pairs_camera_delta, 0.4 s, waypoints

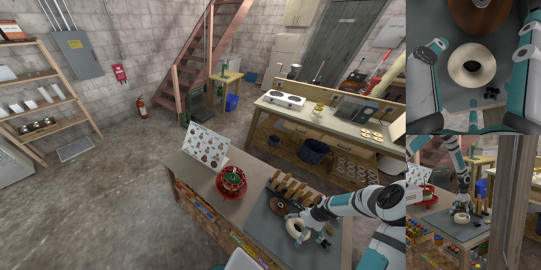R 552 503 752, 0 76 65, 91 27 -32, 146, tips 0 -81 147, 112 -36 130, 48 65 147, -47 65 147, -113 -37 129. Base. Camera 954, 0 -76 -66

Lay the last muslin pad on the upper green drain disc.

position x=+0 y=+10 z=+6 grip=-9 thumb thumb_x=+0 thumb_y=+7 thumb_z=+0 index index_x=+1 index_y=+0 index_z=-1 middle middle_x=-4 middle_y=-5 middle_z=+0 ring ring_x=+3 ring_y=-4 ring_z=+0 little little_x=+0 little_y=+0 little_z=+0 | base forward=+0 left=+0 turn_left=+0.0
